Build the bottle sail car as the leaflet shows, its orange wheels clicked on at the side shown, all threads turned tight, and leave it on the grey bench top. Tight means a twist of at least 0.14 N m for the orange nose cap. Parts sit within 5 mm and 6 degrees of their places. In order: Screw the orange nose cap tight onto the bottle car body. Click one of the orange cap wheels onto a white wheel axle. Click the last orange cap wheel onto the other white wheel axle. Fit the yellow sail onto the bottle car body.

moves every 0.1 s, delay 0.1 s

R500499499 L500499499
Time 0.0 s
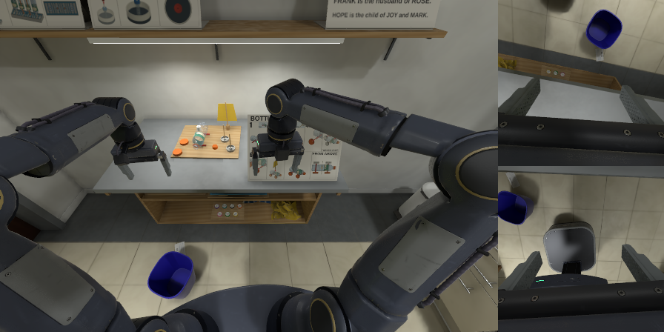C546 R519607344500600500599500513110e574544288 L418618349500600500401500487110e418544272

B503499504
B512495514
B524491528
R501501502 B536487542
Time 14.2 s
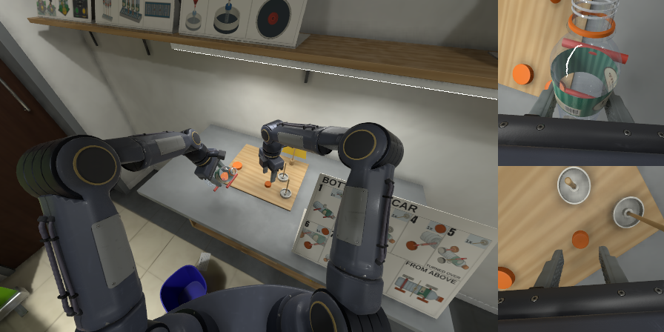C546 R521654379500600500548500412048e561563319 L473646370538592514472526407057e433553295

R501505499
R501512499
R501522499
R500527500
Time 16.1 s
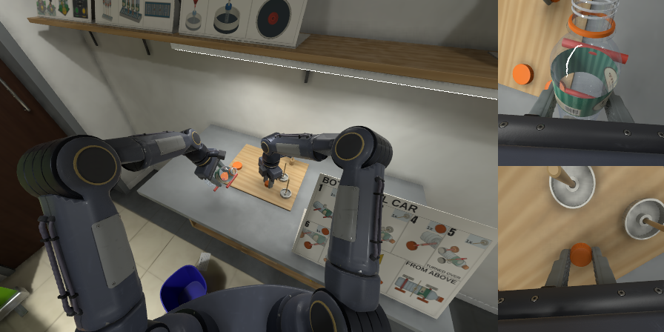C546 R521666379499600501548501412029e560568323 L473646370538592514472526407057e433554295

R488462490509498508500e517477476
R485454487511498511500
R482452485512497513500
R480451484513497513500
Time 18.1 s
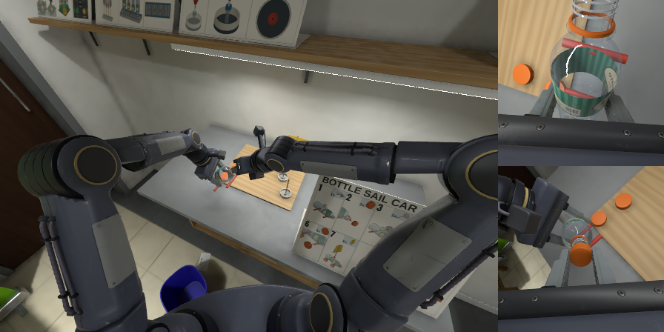C546 R490619357449573546581522555029e579546288 L473646370538592514472526408057e433554296

R500499499527460474500
R500499500527460474500
R500500499528460474500
R500500499528460475500
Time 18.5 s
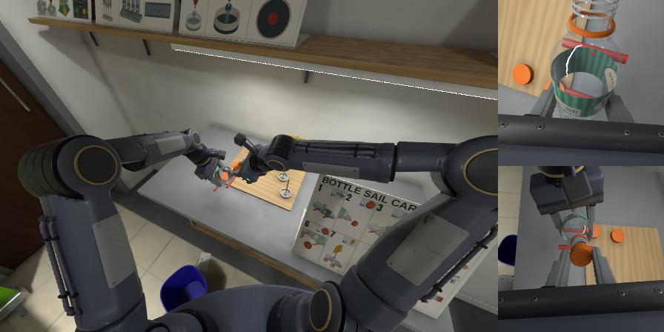C546 R490619357449573545532467589029e583551292 L473646370538592514472526408057e433554296

R500499499528460475500e511514512
R500499499528459474500
R500499499528460475500
R500499499528459474500
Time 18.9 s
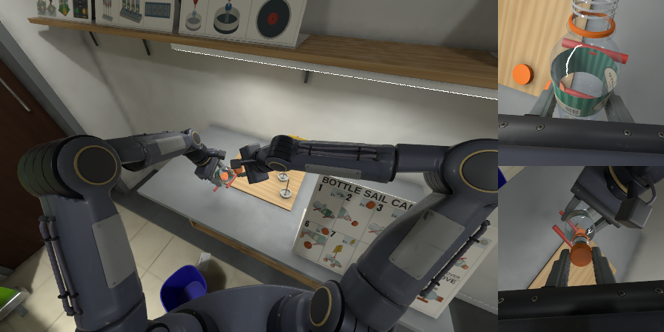C546 R490619357449573546463434565029e587556297 L473646370538592514472526407057e433554296

R500500498525463476500
R500500499516476485500
R499499499506491495500
hold
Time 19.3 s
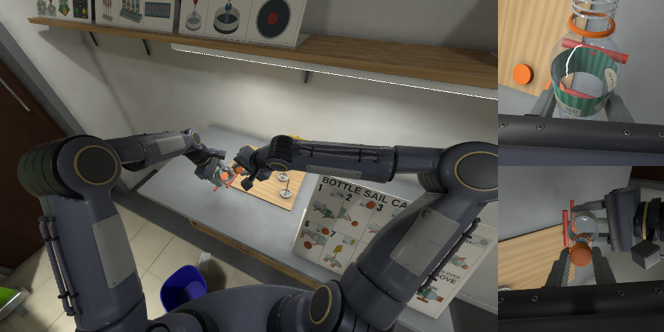C546 R490619357449573546426436521029e590560300 L473646370538592514472526408057e433554296

hold
R499502501496496503500
R497505503492491506500
R497505504490488507500
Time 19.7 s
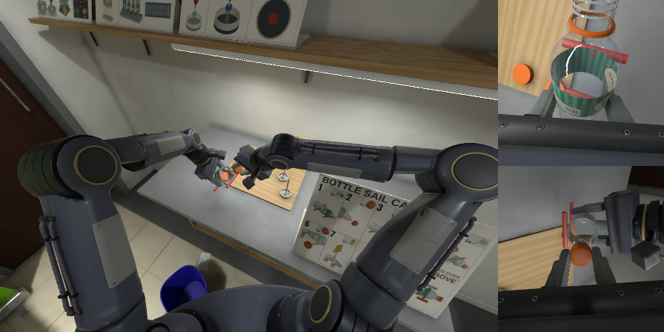C546 R489620358446574540427435520029e591562302 L473646370538592514472526408057e434554296

R497504503491489507500
R497503502495493505500 L500499499
R497503501
R496502498500500500500
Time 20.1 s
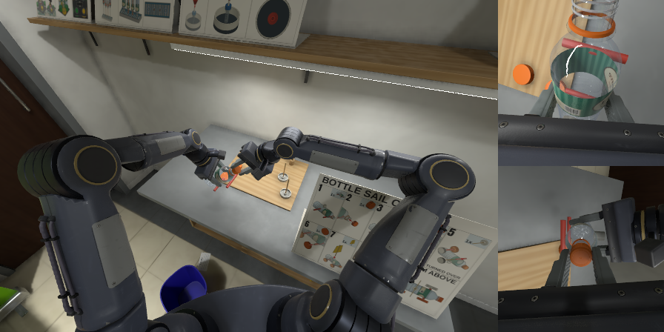C546 R488622359435572525430431517029e597577311 L473646370537592514472526407057e433554295

R497502497
R498501498502503499500
R498501499505505499500e495488495
R497502500506506498500
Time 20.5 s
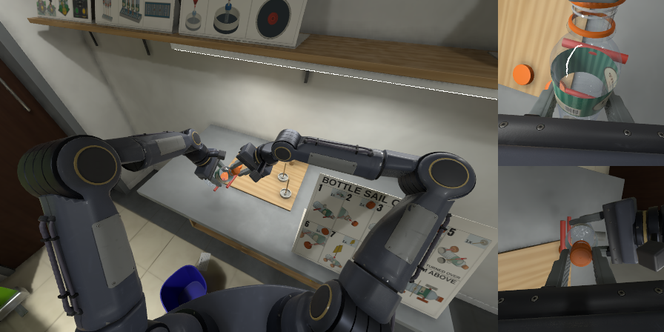C546 R487623359437572529430431518029e596576311 L473646370538592514472526408057e433554296

R498502501506505498500
R498500500504503499500
R499499499
hold
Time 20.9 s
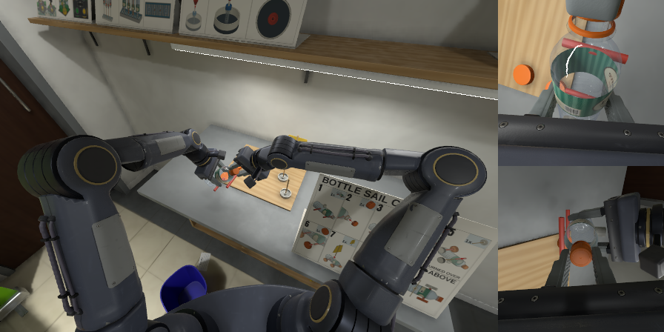C546 R486624360440571537430431518029e593570308 L473646370538591514471526408057e433554296

hold
R500499499494508504500
R500500499483521511500
R499500499475530516500
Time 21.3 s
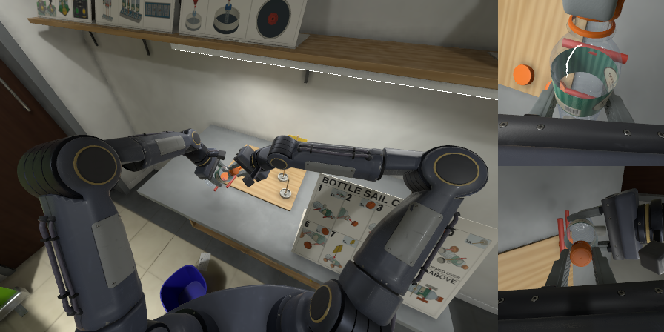C546 R486624360440571537435430528029e593569308 L473646370538591514472526408057e433554296

R499500499473533517500
R499500499472533517500
R499500500472533517500
R499500500472534517500
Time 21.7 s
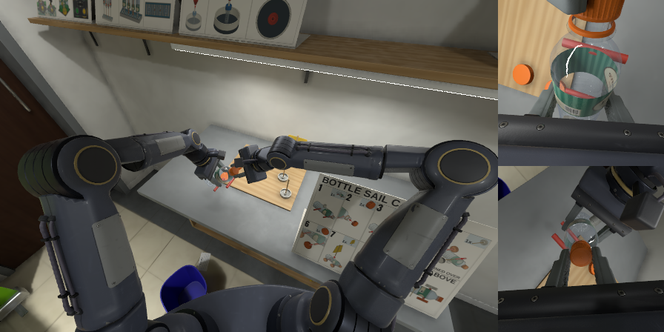C546 R486624360440571537478441578029e590563304 L473646370538592514472526408057e433554296

R499500499472533517500
R500500499472533517500
R500500499473533517500
R499500499472534517500
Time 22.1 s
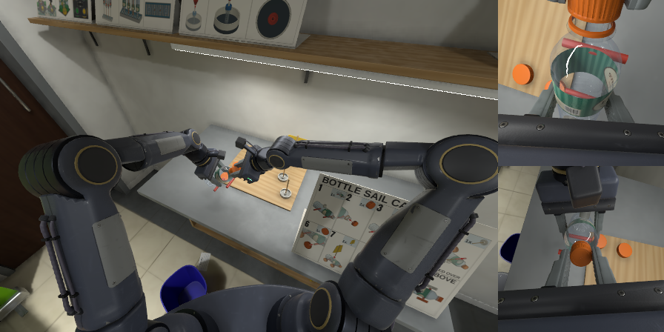C546 R486624360440571537532479592029e585557300 L473646370538592514472526407057e433554296

R499500499471534518500
R499500499472533518500
R499500499472533517500
R499500499472533517500
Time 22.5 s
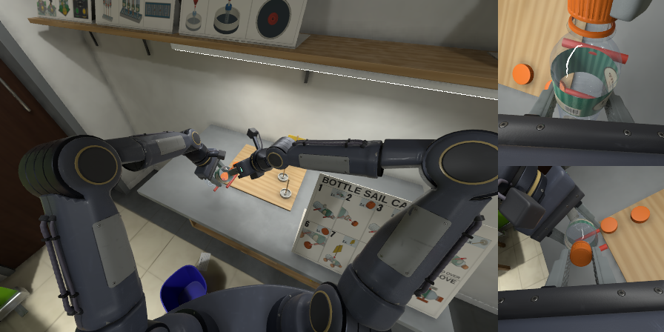C546 R486624360440571537572527564029e581552297 L473646370538592514472526407057e433554296

R499500499472533518500
R499500499473532517500
R499500499472533517500
R499500499471533518500
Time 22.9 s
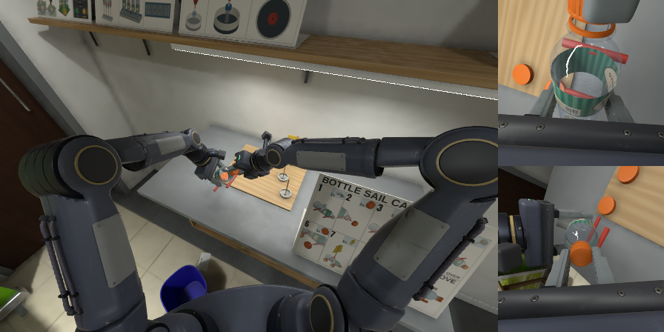C546 R486624360440571537578563506029e576548294 L473646370538592514472526407057e433554296

R499500499472533518500
R499500498473532517500
R499500498473532517500
R499500499472533518500
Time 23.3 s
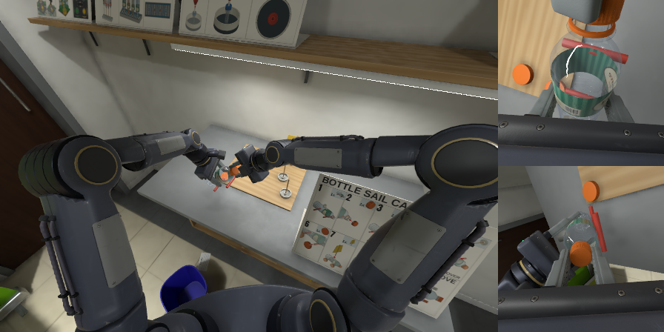C546 R486624360440571537547569445029e572545291 L473646370538592514472526407057e433554296

R499500499472533518500
R499500499472532518500
R499500499472532518500
R499500499473532517500
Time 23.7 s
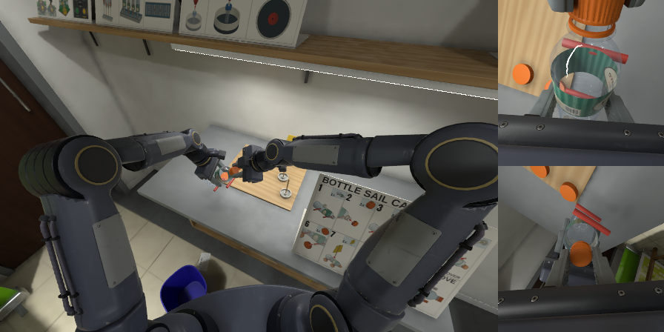C546 R486624360440571537495543410029e569543289 L473646370537592514472525407057e434554296

R498500499472532517500
R498500499472533518500
R499500499472533518500
R499500498472533518500
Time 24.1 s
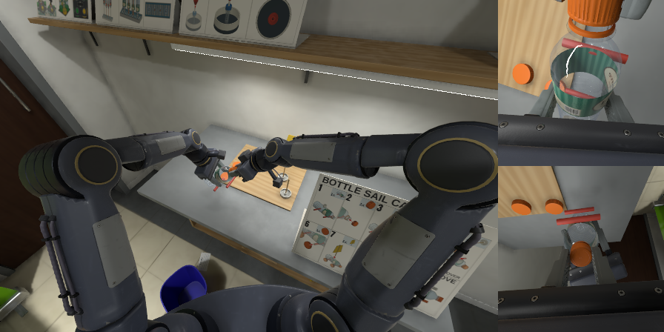C546 R486624360440571537445497417029e565541287 L473646371537592514472526407057e434554296

R499499499473532518500
R498500499477527515500
R498500499487515508500
R499500499496505503500
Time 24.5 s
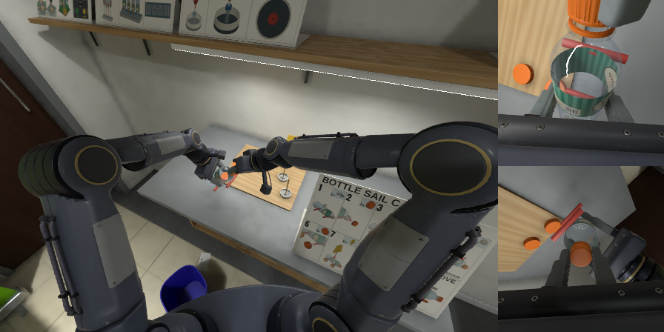C546 R486624360440571537421458455029e561540286 L473646371537592514472526407057e434554296

hold
hold
R499499499501499500513
hold
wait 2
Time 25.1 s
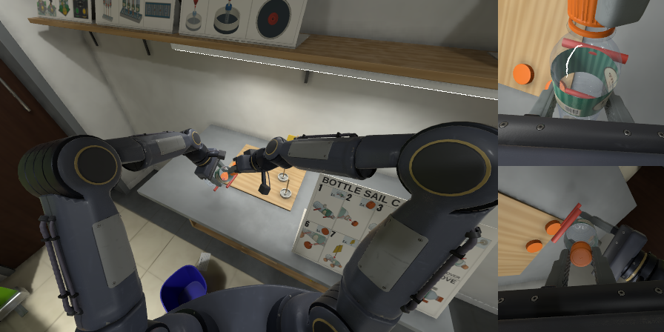C546 R486624360440571538421456457029e561540285 L473646371538592514472526408057e433554296

hold
hold
R501499499505493497500
R501499498517479489500
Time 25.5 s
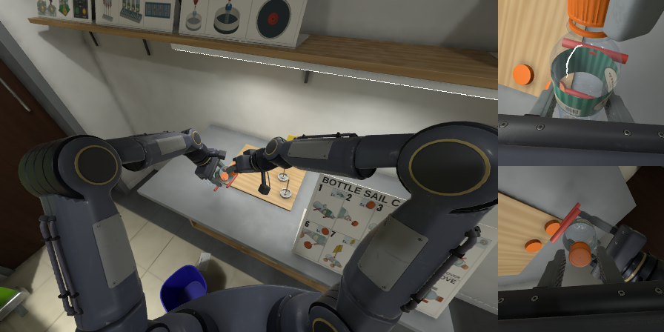C546 R486624360440571537422457456042e561540285 L473646370538592514472526408057e434554296

R501499499529466482500
R500500499533461479500
R500500499532461479500
R500499499533461479500
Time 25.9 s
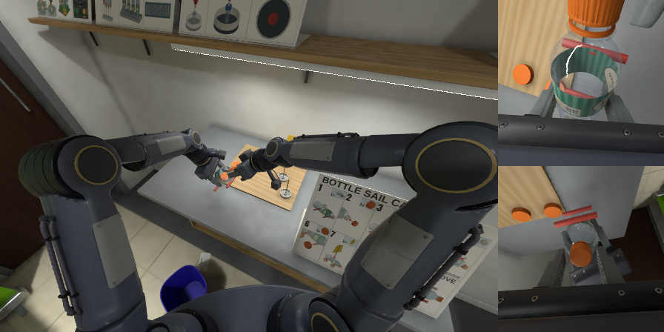C546 R486624360440571537449502414042e564541287 L473646370538592514472526408057e433554296

R500499499533461479500
R500500498533461479500
R500500499532461479500
R500499499532461479500e512507508
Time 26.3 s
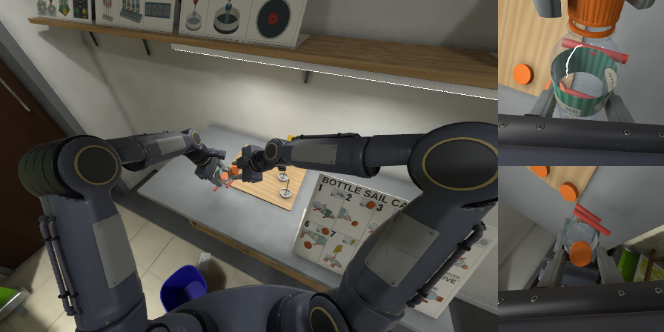C546 R486624360441571537511553416042e567543289 L473646370538592514472526408057e433554296

R500499499533460479500
R501499499533461480500
R500500499533461480500
R499500499533461479500
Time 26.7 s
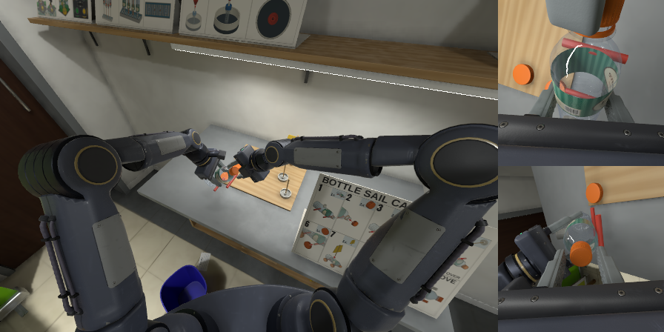C546 R486624360440571537566570471042e572545291 L473646370538592514472526408057e433554296

R499499499533461479500
R500499499532462479500
R501500499532462479500
R500500499532461479500
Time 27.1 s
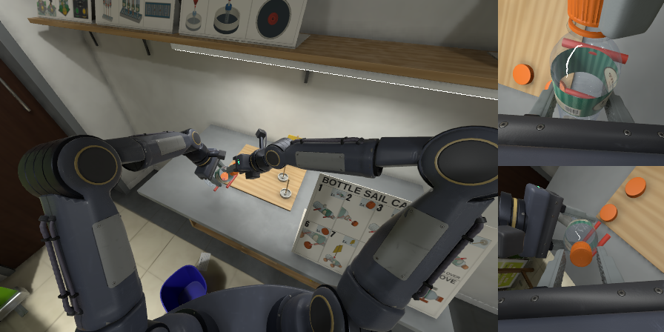C546 R486624360441571538579542545042e576548294 L473646370538592514472526408057e433554296

R500499499533461479500
R500499499533461479500
R500499499532461479500
R500499499532461479500e514516512
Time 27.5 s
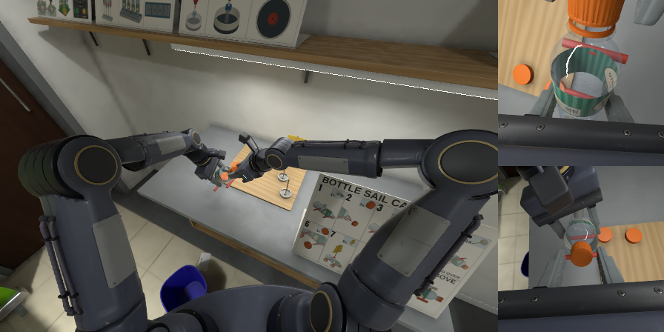C546 R486624360441571538542487590042e580552297 L473646370538592514472526408057e433554296

R500500499527467483500
R500500499516482491500
hold
hold
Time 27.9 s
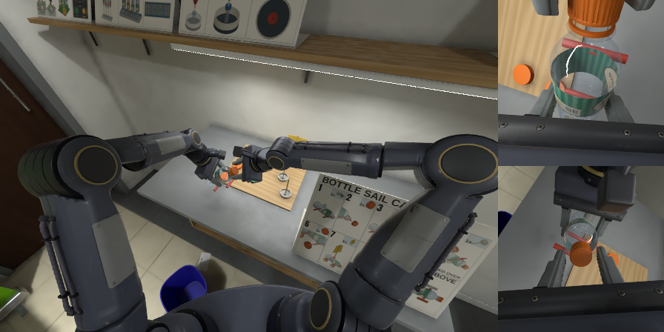C546 R486624360440570538501453588042e585557300 L473646370537592514472526407057e433554296

R499499499500500500460
R500499499500500500460
R500499499500500500460
hold
R500499499500500500464
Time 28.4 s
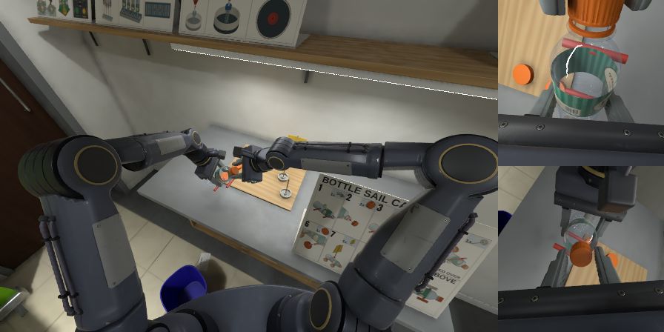C546 R486624360440570538501453588030e585557300 L473646370538592514472526408057e433554296

hold
hold
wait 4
R499500499487515508500
R499500499474530516500
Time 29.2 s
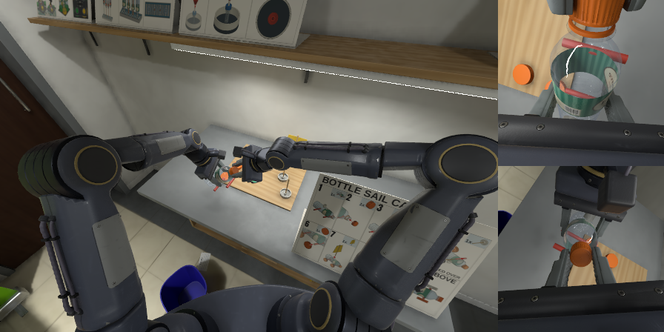C546 R486624360440570538504455589029e585557300 L473646370537592514472526407057e433554296

R499499498469536519500
R500499498468537520500
R500499499469536520500
R499499499469536520500
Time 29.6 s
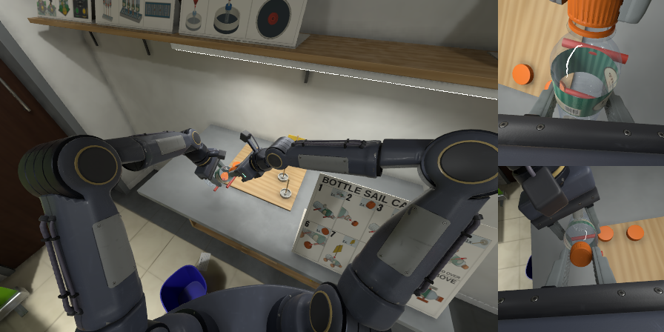C546 R486624360440571538558506581029e581552297 L473646370537592514472525407057e434554296

R499499499469536520500
R499499498469537520500
R499499498469537521500
R499499499470536521500
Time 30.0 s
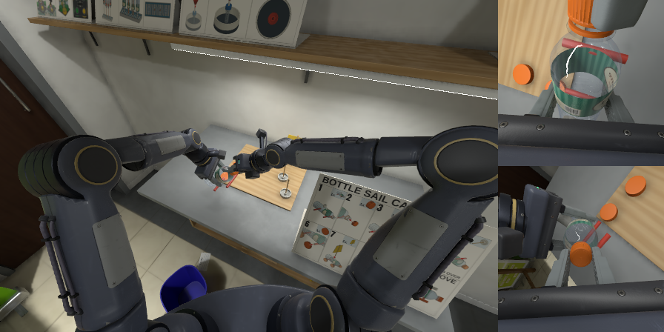C546 R486624360441571538580553527029e576548294 L473646370537592514472526408057e434554296

R499499499469537521500
R499499499469537521500
R499499499470536520500
R499499499470536521500
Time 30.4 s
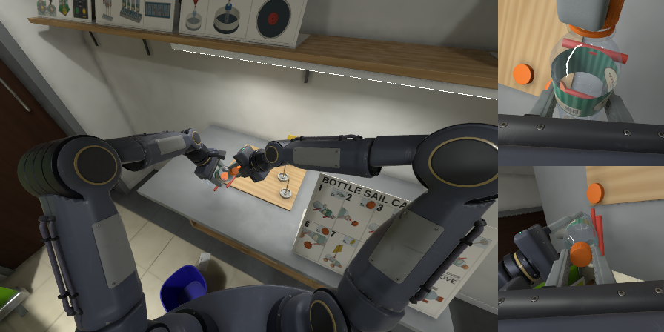C546 R486625360440571537556570457029e571545291 L473646370537592514472526408057e434554296

R500499499470537521500
R500499499472535519500
R499499499477528516500e496498499
R499499500483521512500
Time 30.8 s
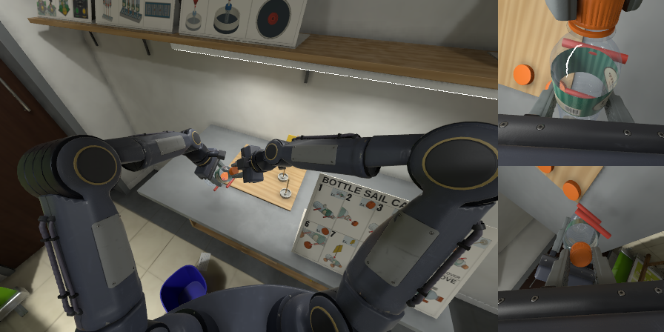C546 R486625360440571538503549413029e567543289 L473646370538592514471526408057e433554296

R500499500486518510500
R500498499487517509500
R500499499487517509500
R499499499487517510500
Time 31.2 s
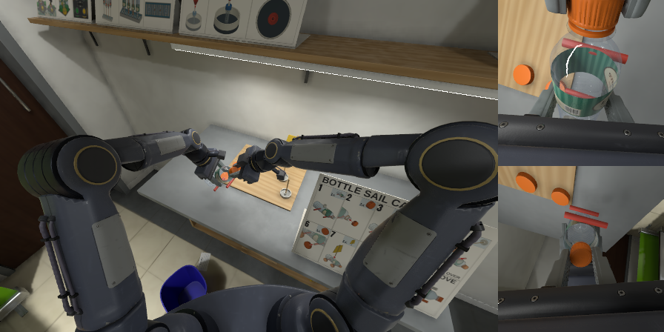C546 R486625360440571537474527407029e566542288 L473646370538591514471526408057e433554296

R500499500486517510500
R500499500487517509500
R500499499490513507500
R500499499504495498500 L500499499500500500500
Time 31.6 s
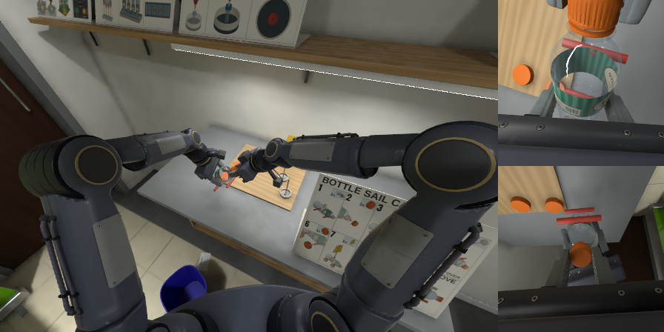C546 R486625360440570537450504413029e564541288 L473646370538592514471525408057e433554296

L500499499
hold
hold
hold
R500499499501499499515
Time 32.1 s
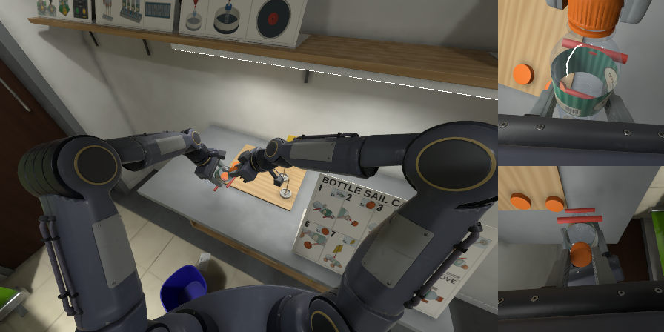C546 R486625361439570537456509411029e565542288 L473646370538592514472526408057e433554296

hold
hold
hold
hold
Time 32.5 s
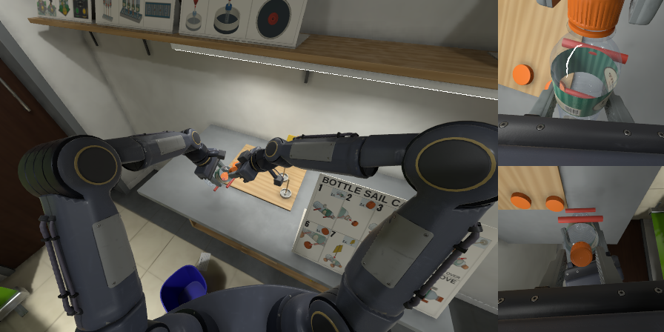C546 R486625361440571537456510411044e564542288 L473646370538592514471525408057e433554296

hold
R501498497500500500519
R505494495
R510488492 L500499498500499500500
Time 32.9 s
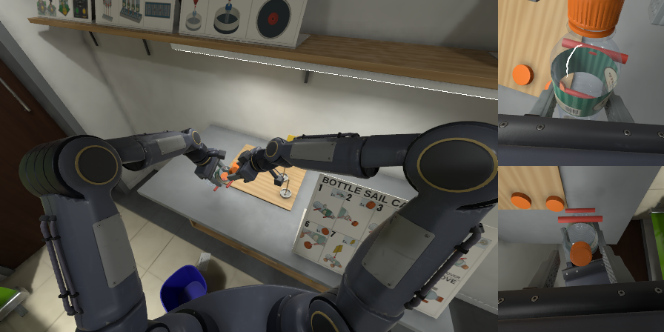C546 R486624360440571537457510410063e565541287 L473646370538592513471525408057e434554296

R517479489 L502499496499498499500
R523474487 L504498492496496496500
R525475489499500499500 L506497487493492494500
R523484499498499498500 L508496483491489492500
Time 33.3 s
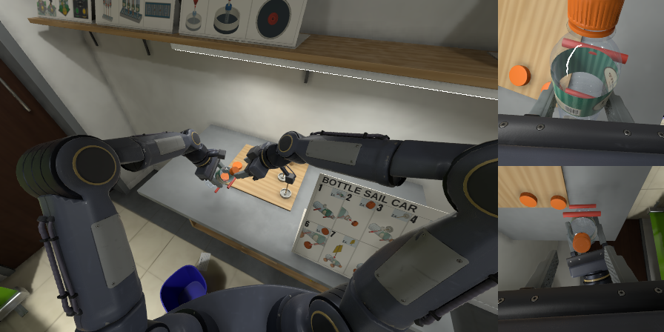C546 R494615356440571537457510411063e569539278 L474646368540591512477522405057e433554296

R521498516497498495500 L510496482490488491500
R520511531496497493500 L510497481489488490500
R518519540495497492500 L509497481489488491500
R515523542495497491500 L509496480489487491500
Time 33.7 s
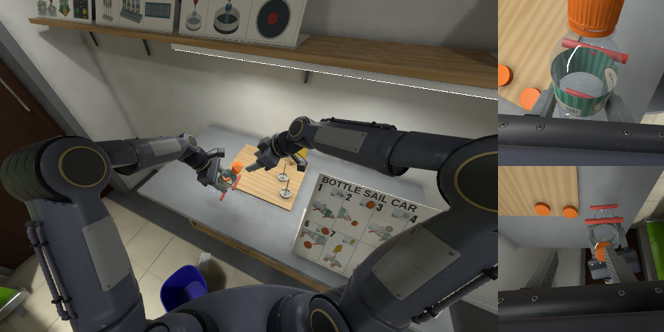C546 R503616365444577531460509409063e570540279 L478644361550586506496510401057e431552293

R508525538495497490500 L511496480489487491500
R496527531495497490500 L510496480490488490500
R481530523495497491500 L510496480490488490500
R468533515495497491500 L509496481489488490500
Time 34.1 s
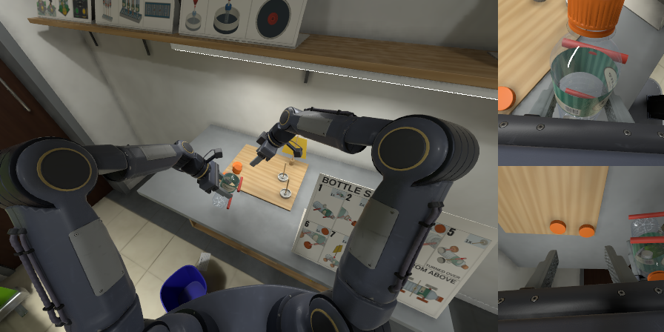C546 R504627380454586522466506406063e561546298 L482643353561579504515493401057e428551290

R462534512496497491500 L510495481489487491500
R461533510496497491500 L509496481489487491500
R460534510495497491500 L511496480489488490500
R463531509495497491500 L510496483490488490500
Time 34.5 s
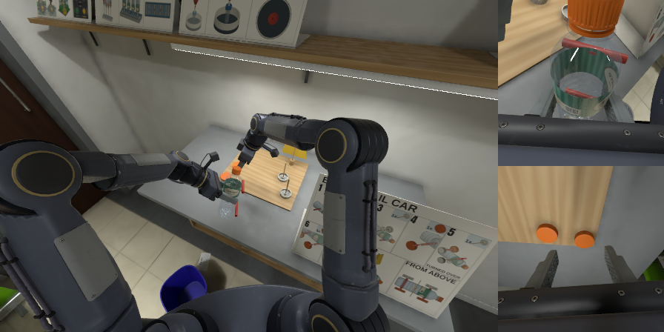C546 R488642385466593513471503404063e545555312 L487642345571570504531474409057e425549287

R468527508496497492500 L510495485490488491500
R476521506498498495500 L511494488489488491500
R486513503499499497500 L513495496489488491500
R494505501 L516495503489488491500
